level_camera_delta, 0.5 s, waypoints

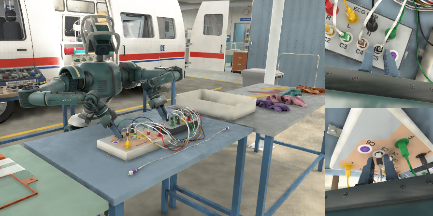R -191 455 1242, 54 84 8, -14 -1 99, 22. L 28 451 1532, 48 83 -28, -54 2 -84, 22. Base. Camera 523, 1 25 97, 100 -2 0

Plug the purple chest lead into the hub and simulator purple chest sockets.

R480452490492493509500 L496453517513512500500 B500500500
